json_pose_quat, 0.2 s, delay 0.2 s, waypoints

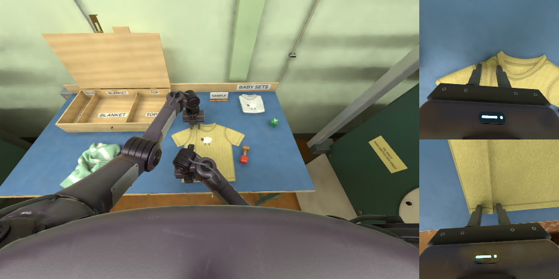R 322 83 15, 0 0 -100, 1 -100 0, 33. L 625 84 14, 1 -1 -100, 1 -100 1, 33. Base. Head 0 57. Camera 123 0 665, 54 0 -84, 0 -100 0
{"right": {"position": [0.322, 0.083, 0.015], "rotation": [0.002, 1.000, 0.003, 0.001], "gripper": 0.033}, "left": {"position": [0.625, 0.084, 0.014], "rotation": [0.003, 1.000, 0.003, 0.003], "gripper": 0.033}, "base": [0.000, 0.000, 0.000], "head": [-0.001, 1.000]}

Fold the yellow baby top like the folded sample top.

{"right": {"position": [0.321, 0.084, 0.011], "rotation": [-0.002, 1.000, 0.003, -0.001], "gripper": 0.030}, "left": {"position": [0.624, 0.084, 0.010], "rotation": [0.001, 1.000, 0.002, 0.000], "gripper": 0.032}, "base": [0.000, 0.001, 0.000]}
